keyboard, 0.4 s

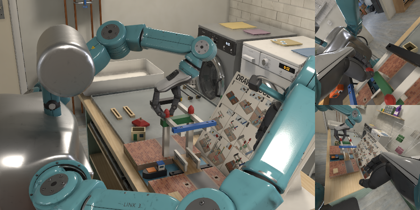R 217 381 710, -35 93 15, 40 0 92, 32, tips 15 23 124, 21 70 125, 4 70 125. L 33 486 1086, 0 100 0, 97 0 24, 11, tips 15 -33 124, 21 -60 125, 4 -60 125. Base. Camera 673, 0 39 92, 100 -1 0

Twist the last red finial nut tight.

R> x1 L> d1 r1 w1 e13 z2 thumb 0 16 5 index 1 -11 4 middle 0 -6 2
